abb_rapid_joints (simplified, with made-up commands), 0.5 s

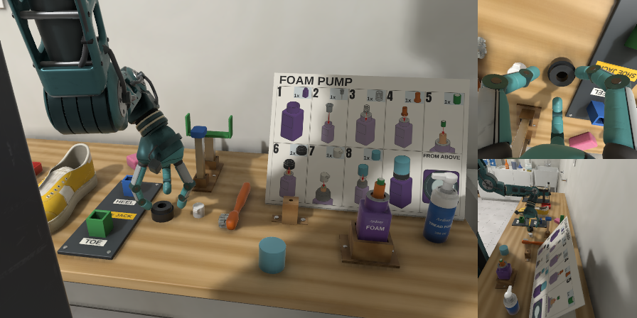R joints -19 13 72 -35 -106 -62, 415 51 42, 0 0 -100, 22 98 0, 61, tips 0 -39 152, 34 19 152, -34 19 152. Torso joints 840. Base. Camera -249 -270 482, 88 21 -44, 23 -97 -1
MoveAbsJ [-18.8,13.5,71.6,-34.6,-105.6,-62.2], v10, fine, tool0;
g_MoveTo 61.4;
Set_thumb [0.0,-39.0,152.5];
Set_index [33.7,19.5,152.1];
Set_middle [-33.8,19.5,152.2];
Set_torso [839.9];
Set_base [0.0,0.0,0.0];

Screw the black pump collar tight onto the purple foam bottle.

MoveAbsJ [-20.0,13.5,65.9,-33.4,-101.5,-57.9], v60, fine, tool0;
g_MoveTo 44.6;
Set_thumb [0.0,-29.8,152.5];
Set_index [24.9,14.7,152.2];
Set_middle [-25.3,14.9,152.3];
Set_base [0.1,0.0,0.0];
